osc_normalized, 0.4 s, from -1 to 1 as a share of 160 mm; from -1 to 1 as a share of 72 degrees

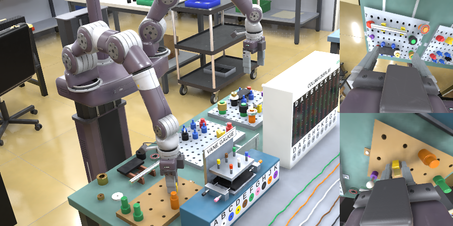R 504 -226 43, 0 0 -100, 54 -84 0, 30. L 403 423 216, 0 0 -100, 0 -100 0, 94. Base. Camera 1320 -1019 892, -63 63 -46, 74 67 -10

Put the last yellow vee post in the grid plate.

[0.002, 0.002, -0.004, 0.001, 0.001, -0.002, 1.00, 0.000, 0.000, 0.000, 0.000, 0.000, 0.000, -1.00, 0.000, 0.000, 0.000]
